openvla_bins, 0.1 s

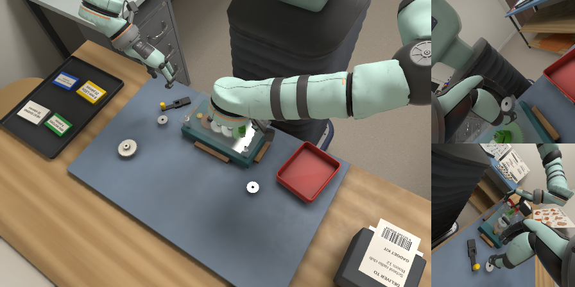R -132 -159 800, 10 49 86, 83 44 -34, 35, tips 13 16 105, 18 63 106, 3 63 106. L 108 -54 759, 9 50 86, -53 76 -38, 31, tips 12 -17 104, 18 -61 105, 4 -61 105. Base. Camera 1558, -10 -49 -86

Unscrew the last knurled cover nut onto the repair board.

128 128 128 128 128 128 109 128 128 128 128 128 128 128 128 128 127 128 128 132 150 164 99 128 128 128 128 128 128 128 128 128 128 128 128
